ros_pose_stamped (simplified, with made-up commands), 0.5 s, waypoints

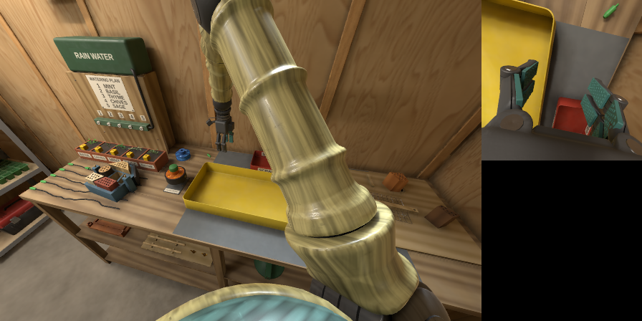R 808 -370 179, 0 0 -100, 64 -77 0, 81. Base. Head -31 39. Camera 124 -45 684, 66 -40 -63, -52 -85 0
pose: {position: {x: 0.8083, y: -0.3699, z: 0.1791}, orientation: {x: 0.941, y: 0.339, z: -0.002, w: 0.001}}
gripper: {position: 0.0807}
base: {forward: 0.0000, left: 0.0000, turn_left: 0.000}
head: {pan: -0.549, tilt: 0.682}

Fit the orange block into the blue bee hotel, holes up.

pose: {position: {x: 0.8077, y: -0.3699, z: 0.1787}, orientation: {x: 0.941, y: 0.339, z: -0.002, w: 0.002}}
base: {forward: 0.0000, left: 0.0000, turn_left: -0.315}
